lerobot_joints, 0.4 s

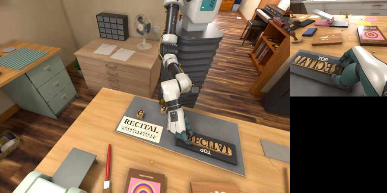R joints 27 10 69 23 -45 35, 645 -267 41, 33 54 -78, 86 -51 1, 17, tips 15 24 124, 15 68 125, 7 45 62, -10 43 56, -22 42 51. Torso joints 458. Base. Camera 887 -515 559, -70 14 -70, 18 98 2
{"j1.pos": 26.8, "j2.pos": 10.4, "j3.pos": 69.2, "j4.pos": 23.0, "j5.pos": -45.4, "j6.pos": 35.3, "grip.pos": 18, "thumb_x.pos": 15.1, "thumb_y.pos": 24.0, "thumb_z.pos": 124.4, "index_x.pos": 15.0, "index_y.pos": 67.8, "index_z.pos": 125.0, "middle_x.pos": 6.5, "middle_y.pos": 44.7, "middle_z.pos": 62.4, "ring_x.pos": -10.3, "ring_y.pos": 42.9, "ring_z.pos": 56.2, "little_x.pos": -22.1, "little_y.pos": 42.2, "little_z.pos": 50.6, "t1.pos": 458.1, "forward.pos": 0.0, "left.pos": 0.0, "turn_left.pos": 0.0}

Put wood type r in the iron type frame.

{"j1.pos": 26.7, "j2.pos": 10.4, "j3.pos": 69.9, "j4.pos": 22.6, "j5.pos": -45.9, "j6.pos": 35.7, "grip.pos": 24, "thumb_x.pos": 15.2, "thumb_y.pos": 18.7, "thumb_z.pos": 124.5, "index_x.pos": 15.0, "index_y.pos": 72.9, "index_z.pos": 125.3, "middle_x.pos": 6.5, "middle_y.pos": 44.2, "middle_z.pos": 63.0, "ring_x.pos": -10.4, "ring_y.pos": 43.1, "ring_z.pos": 56.1, "little_x.pos": -21.8, "little_y.pos": 42.2, "little_z.pos": 50.5, "t1.pos": 458.1, "forward.pos": 0.1, "left.pos": -0.1, "turn_left.pos": 0.0}
